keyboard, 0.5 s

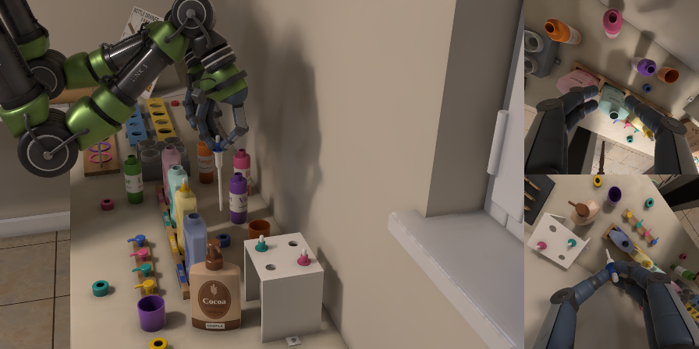R -77 473 1070, -10 99 6, -87 -12 47, 3, tips 0 -11 144, 12 11 147, -12 7 146. L -139 571 1394, 0 100 0, 65 0 -76, 37, tips 0 27 145, 12 -26 146, -12 -26 146. Base. Camera 812, 0 45 89, 100 0 0

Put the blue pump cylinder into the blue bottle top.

R> a40 f19 w22 q3 x3
